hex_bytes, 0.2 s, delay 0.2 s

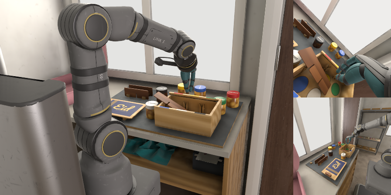R 123 363 888, -2 100 6, 47 -4 88, 1, tips 13 33 104, 20 47 105, 6 46 105. Base. Camera 500, -2 40 92, 100 6 0

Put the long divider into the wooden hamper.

84480E8DE8279A782C64F8008008007F38038017F480B801800800800
